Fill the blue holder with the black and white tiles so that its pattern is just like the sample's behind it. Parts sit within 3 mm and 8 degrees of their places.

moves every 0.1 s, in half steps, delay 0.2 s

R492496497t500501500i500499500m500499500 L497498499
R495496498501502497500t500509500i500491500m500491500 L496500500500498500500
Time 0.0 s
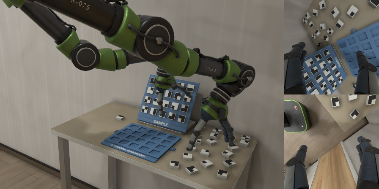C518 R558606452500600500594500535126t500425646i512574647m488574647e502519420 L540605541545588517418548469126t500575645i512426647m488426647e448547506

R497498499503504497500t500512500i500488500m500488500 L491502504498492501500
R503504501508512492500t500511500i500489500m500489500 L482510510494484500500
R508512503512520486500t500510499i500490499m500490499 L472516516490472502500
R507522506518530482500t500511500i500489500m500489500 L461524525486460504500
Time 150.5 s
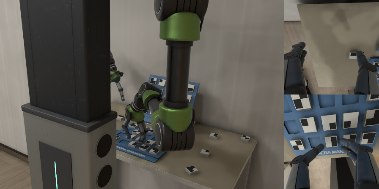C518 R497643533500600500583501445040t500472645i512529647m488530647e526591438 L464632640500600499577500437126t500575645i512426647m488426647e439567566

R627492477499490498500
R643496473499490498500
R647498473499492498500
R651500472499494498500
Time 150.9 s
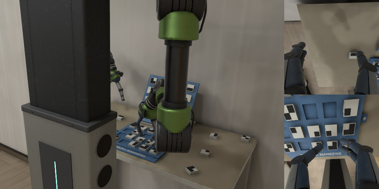C518 R513640530499600500586501449043t500470645i512530647m488530646e525591435 L464632640500600499577500437126t500575645i512426647m488426647e439566566

R652500474499494498500
R652500474499494498500
R652500474499494498500
R652502474499492498500
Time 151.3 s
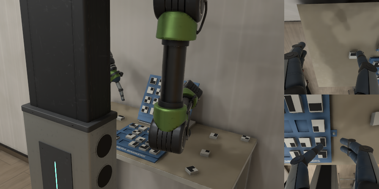C518 R538640526499600501588501452043t500469645i512530647m488530646e522591436 L464632640500600499577500437126t500575645i512426647m488426647e439566566

R643508475499492498500
R625514478499492498500
R594522482497494499500
R562524487
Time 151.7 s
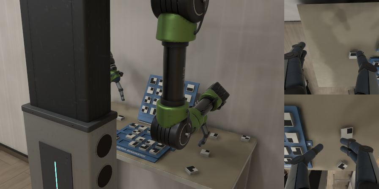C518 R563640522499600501590501456043t500469645i512530647m488530646e525591445 L464632640500600499577500437126t500575645i512426647m488426647e439567566

R532520493
R514512496499498498500
hold
hold
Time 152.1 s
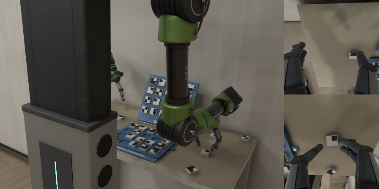C518 R573644520499600500591501458043t500469645i512530647m488530646e530591450 L464632640500600499577500437126t500575645i512426647m488426647e439567566

R499500498
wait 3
R499514498
R499530498501500497500
R499538498
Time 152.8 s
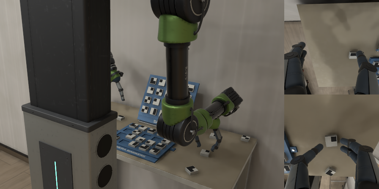C518 R574645520500600500591500459043t500469645i512530647m488530646e530591450 L464632640500600499577500437126t500575645i512426647m488426647e439567566

R499536498t500504500i500495500m500496500
R499522498t500510500i500494500m500490500
Rt500505500
R499502498t500505500i500494500m500496500
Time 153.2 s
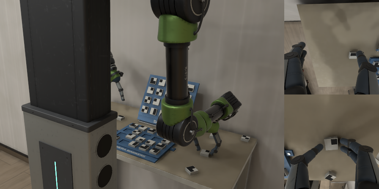C518 R574650520501600500591499459042t500470645i512529647m488529646e530591450 L464632640500600499577500437126t500575645i512426647m488426647e439567566

Rt500502499i500498499m500499499
Rt500506498i500496499m500497499
Rt500509497i500494498m500494498
Rt500510497i500493498
R499498498t500509498m500493499
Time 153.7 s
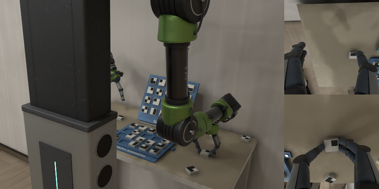C518 R574651520501600500591499459033t500475645i512525647m488525646e530591450 L464632640500600499577500437126t500575645i512426647m488426647e439567566

R501486497
R499472498
R491454504m500493498
R477444512
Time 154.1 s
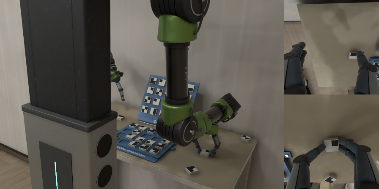C518 R574651520501600500591499459031t500476645i512525647m488525647e530591450 L464632640500600499577500437126t500575645i512426647m488426647e439567566

R445446529500498500500
R415458546
R389476561501496502500
R378488570
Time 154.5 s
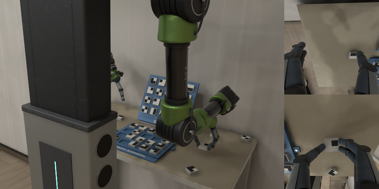C518 R570643522501600500591499459031t500476645i512525647m488524646e529591450 L464632640500600499577500437126t500575645i512426647m488426647e439567566

R370496573501498502500
R370498573
R370500573
R370500573501502502500
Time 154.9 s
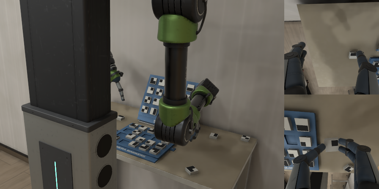C518 R551640534501600500592499460031t500476645i512525647m488524646e527591450 L464632640500600499577500437126t500575645i512426647m488426647e439567566

R368500574501506502500
R368498574503508501500
R368498574503510501500
R370498573503512501500
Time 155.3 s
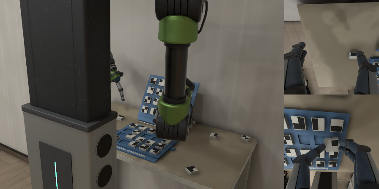C518 R529640546501600499591499459031t500476645i512525647m488524646e527591455 L464632640500600499577500437126t500575645i512426647m488426647e439567566

R371500575503514501500
R374504572503516501500
R386510565502514504500
R405516553502514504500
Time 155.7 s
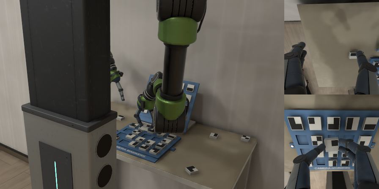C518 R507640559502600499589498454031t500476645i512525647m488524646e524589465 L464632640500600499577500437126t500575645i512426647m488426647e439567566

R436522538
R464522522503506501500
R484516509
hold
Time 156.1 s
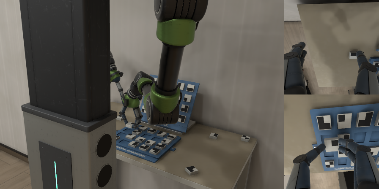C518 R490643569500600499585499447031t500476645i512525647m488524646e520586475 L464632640500600499577500437126t500575645i512426647m488426647e439567566

R499502498
hold
hold
R501508497
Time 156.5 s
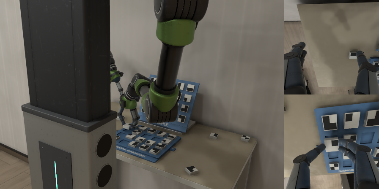C518 R488645570500600500584500446031t500476645i512525647m488524646e519586476 L464632640500600499577500437126t500575645i512426647m488426647e439567566

R501516497
R501522497
R501518497
R501514497
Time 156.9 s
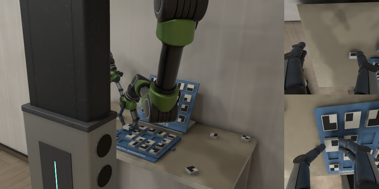C518 R488646570500600500584500446031t500476645i512525647m488524646e519586476 L464632640500600499577500437126t500575645i512426647m488426647e439567566

R501510497t500506499i500495499m500495499
R499506498t500502500i500498500m500498500
Rt500499500i500501500m500501500
Rt500498500i500502500m500502500
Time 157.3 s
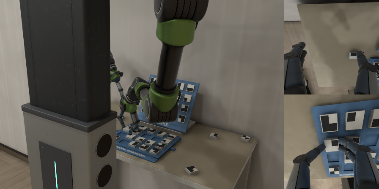C518 R488649570500600500584500446031t500476645i512525647m488524646e519586476 L464632640500600499577500437126t500575645i512426647m488426647e439567566

Rt500497500i500503500m500503500
hold
hold
Rt500498500i500502500m500502500
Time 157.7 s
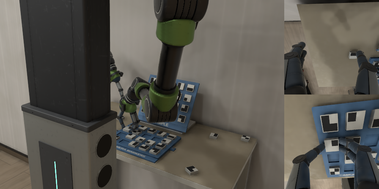C518 R488649571500600500584500446035t500474645i512526647m488526646e519586476 L464632640500600499577500437126t500575645i512426647m488426647e439567566

Ri500502500
Rt500498500i500503500m500502500
hold
Rm500502500
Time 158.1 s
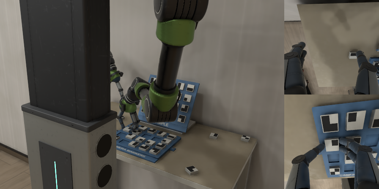C518 R488649571500600500584500446037t500473645i512527646m488527646e519586476 L464632640500600499577500437126t500575645i512426647m488426647e439567566

hold
R502502495i500502501
hold
R502498495
R502488495
R502476495m500502501
R501458497t500501500m500501501
R512452497t500500501i500499500m500499500
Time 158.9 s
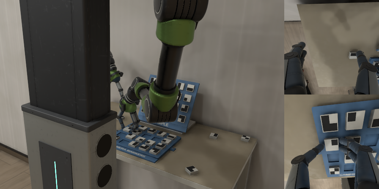C518 R488649570500600500584500446040t500471645i512529647m488529646e519586476 L464632640500600499577500437126t500575645i512426647m488426647e439567566

R533452495t500499500
R568464487500498500500t500497500i500500499m500501500
R604478480500496500500m500501500
R631490471
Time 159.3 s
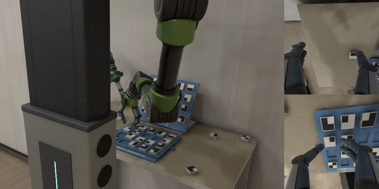C518 R491641570500600500584500446040t500471646i512529647m488529647e519586475 L464632640500600499577500437126t500575645i512426647m488426647e439567566

R648496465500496500500i500501500
R652498459500496500500
R655498455
R654500453
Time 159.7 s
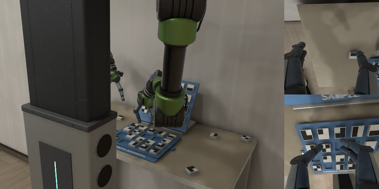C518 R512639566500600501585501448043t500469646i512529646m488530647e525588470 L464632640500600499577500437126t500575645i512426647m488426647e439567566

R654500453
R654500458
R656498463
R657498476497500499500
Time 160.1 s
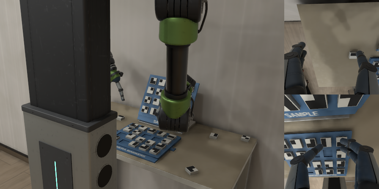C518 R538639558499600501586501449043t500469646i512530646m488530647e530589466 L464632640500600499577500437126t500575645i512426647m488426647e439567566

R660498488
R659500503499498498500
R657502517499494498500
R643508527499492498500
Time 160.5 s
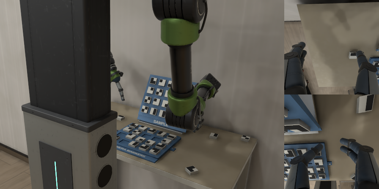C518 R565639555499600500586501449043t500469646i512530646m488530647e537587469 L464632640500600499577500437126t500575645i512426647m488426647e439567566

R623514531499492498500
R593522526499494498500
R560524519
R529522507501498497500
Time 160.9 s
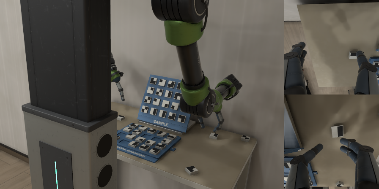C518 R588641559499600500588501453043t500469646i512530646m488530647e551580480 L464632640500600499577500437126t500575645i512426647m488426647e439567566

R510512502
hold
hold
hold
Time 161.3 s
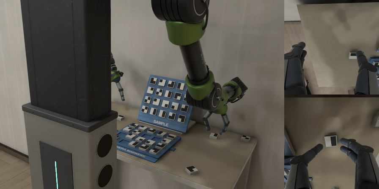C518 R594645561500600500589500454043t500469646i512530646m488530647e557576485 L464632640500600499577500437126t500575645i512426647m488426647e439567566

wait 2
R497514499500498500500
R497528499
R497536499501498502500
R500532500t500504500i500496500m500496500
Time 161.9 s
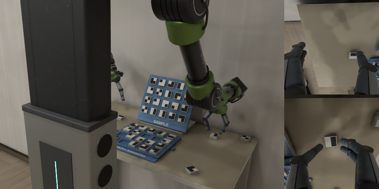C518 R594645561500600500589500454043t500469646i512530646m488530647e557576485 L464632640500600499577500437126t500575645i512426647m488426647e439567566

R499520498t500508500i500493500m500493500
R499510498500500500500t500504499i500498499m500497499
Rt500502500i500498500m500497500
Rt500501500m500499500
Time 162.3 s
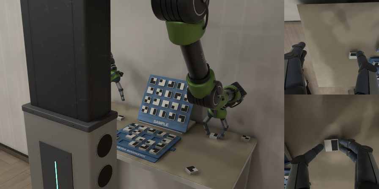C518 R594651562499600500589500455037t500472646i512527646m488527647e558574487 L464632640500600499577500437126t500575645i512426647m488426647e439567566

Rt500505499i500496500m500496500
Rt500508498i500494499m500494499
Rt500509497i500493498m500493498
Rm500493498
Rt500508498
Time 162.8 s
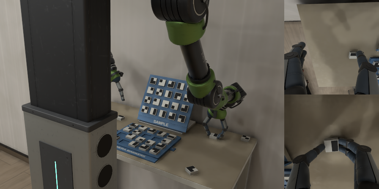C518 R594651562500600500589500455033t500475645i512525646m488525647e558574487 L464632640500600499577500437126t500575645i512426647m488426647e439567566

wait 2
R499496498
R499486498
R498470496
R488452488500502500500
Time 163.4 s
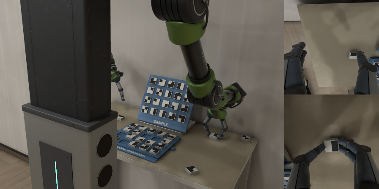C518 R594651562500600500589500455031t500476645i512524646m488524646e558574487 L464632640500600499577500437126t500575645i512426647m488426647e439567566

R469442478500504500500
R430448468500508500500
R390462464500510500500
R356478467500510500500
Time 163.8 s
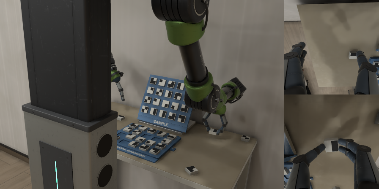C518 R591644560500600500589500453031t500476645i512524646m488524646e555577484 L464632640500600499577500437126t500575645i512426647m488426647e439567566

R340490474500510500500
R333498483500508500500
R333500489
R334500496501504502500
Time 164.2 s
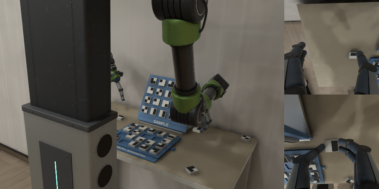C518 R568640555500600500586500448031t500476645i512524646m488524646e541586472 L464632640500600499577500437126t500575645i512426647m488426647e439567566

R332500498
R334500502
R337502503
R352508503
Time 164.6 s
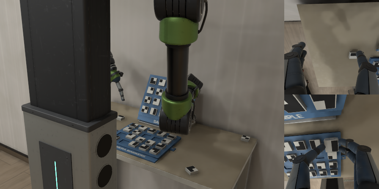C518 R539640555501600500584499446031t500476645i512524646m488524646e531589463 L464632640500600499577500437126t500575645i512426647m488426647e439567566

R375514502
R414522501
R450524499
R478518498
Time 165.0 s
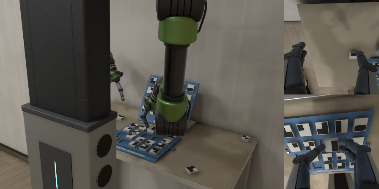C518 R515642556501600500584499446031t500476645i512524646m488524646e526590460 L464632640500600499577500437126t500575645i512426647m488426647e439567566

hold
hold
hold
R501508497
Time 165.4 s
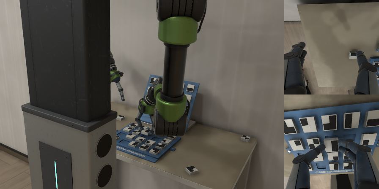C518 R511645556500600500584500446031t500476645i512524646m488524646e525590460 L464632640500600499577500437126t500575645i512426647m488426647e439567566

R501516497
R501520497
R501518497
R502514499
R502512499t500506499i500495499m500495499
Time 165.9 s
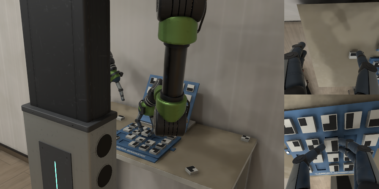C518 R511647556500600500584500446031t500476645i512524646m488524646e525590460 L464632640500600499577500437126t500575645i512426647m488426647e439567566

Rt500502500i500498500m500498500
Rt500499500i500501500m500501500
Rt500498500i500502500m500502500
Ri500502500m500502500
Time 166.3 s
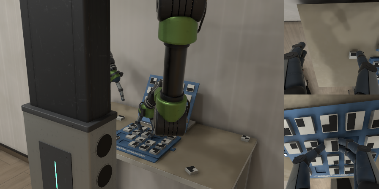C518 R511649556500600500584500446032t500475645i512524646m488524647e525590460 L464632640500600499577500437126t500575645i512426647m488426647e439567566

hold
Rm500502500
Rt500499500i500501500
hold
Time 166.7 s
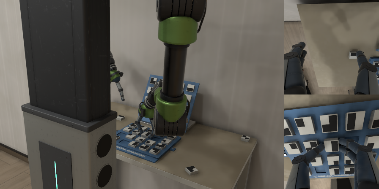C518 R511649556500600500584500446035t500474645i512526646m488525646e525590460 L464632640500600499577500437126t500575645i512426647m488426647e439567566

hold
Ri500501500m500502501
hold
Rt500499500
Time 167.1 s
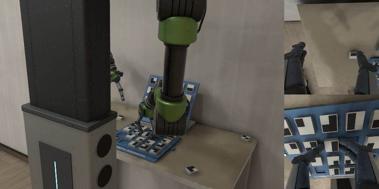C518 R511649556500600500584500446036t500473645i512526646m488526646e525590460 L464632640500600499577500437126t500575645i512426647m488426647e439567566

hold
Rm500503501
Ri500499500
Rt500499500
hold
Rt500498500
hold
R498492496m500504501
R498482496
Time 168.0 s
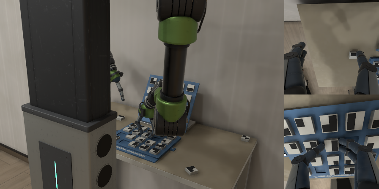C518 R511649556500600500584500446036t500473645i512526646m488526646e525590460 L464632640500600499577500437126t500575645i512426647m488426647e439567566

R499466498m500502500
R504454498500502500500i500501500m500499499
R521450493501510502500
R546456485500520500500t500498501i500503501m500501500
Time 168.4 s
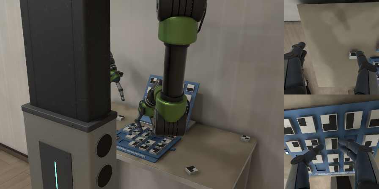C518 R511646556500600500584500446039t500472645i512526646m488529647e525590460 L464632640500600499577500437126t500575645i512426647m488426647e439567566

R585470475500534500500
R617482469500548500500
R641492465500560500500t500499500
R650496466500566500500i500501500
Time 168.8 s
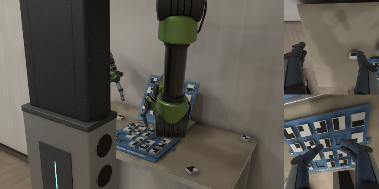C518 R519639554500600500577500436042t500470646i512529647m488529647e526590457 L464632640500600499577500437126t500575645i512426647m488426647e439567566

R654500469500568500500
R658500473499568498500
R658500478499568498500
R660500483499568498500
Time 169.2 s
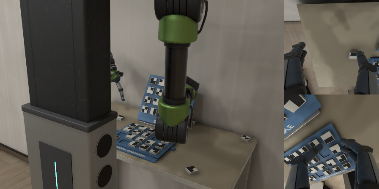C518 R544639549498600501548501412043t500469646i512529647m488530647e527591451 L464632640500600499577500437126t500575645i512426647m488426647e439567566

R661500492499566498500
R662498498499564498500
R661498507499560498500
R660498514501558497500
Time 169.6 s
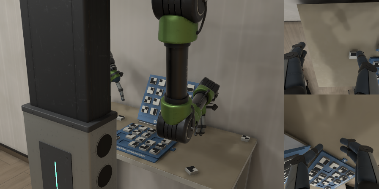C518 R571639546498600500510501401043t500469646i512530647m488530647e529591453 L464632640500600499577500437126t500575645i512426647m488426647e439567566

R658498521501554497500
R658498525499552498500
R658500532498548496500
R653504534498546496500
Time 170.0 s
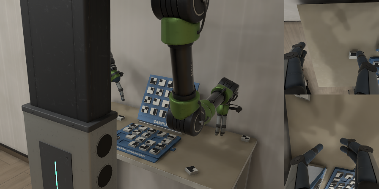C518 R598639549499600501477500403043t500469646i512530647m488530647e538589462 L464632640500600499577500437126t500575645i512426647m488426647e439567566

R637512532501538497500
R613518527501532497500
R577524518501520497500
R544524512501512497500
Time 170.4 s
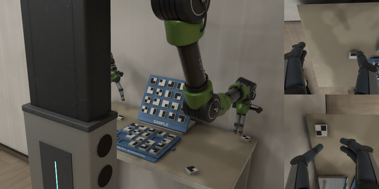C518 R622641554499600500453500412043t500469646i512530647m488530647e553582474 L464632640500600499577500437126t500575645i512426647m488426647e439567566

R518518506
hold
Rt500498500
hold
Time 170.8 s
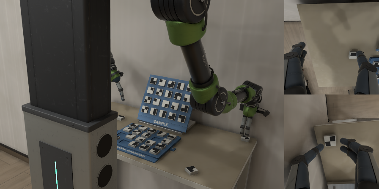C518 R630644555500600501447501415042t500471646i512530647m488530647e560577479 L464632640500600499577500437126t500575645i512426647m488426647e439567566

Rt500497500
hold
R504508505496500502500
R506524508494500502500t500496500
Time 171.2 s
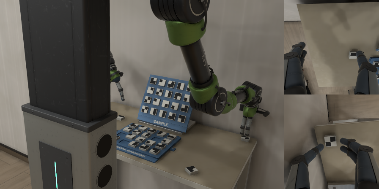C518 R630645556501600502447502415042t500471646i512530647m488530647e560577479 L464632640500600499577500437126t500575645i512426647m488426647e439567566

R506536510493500503500
R506540510
R506530510t500504500i500494500m500495500
R506520510t500505500
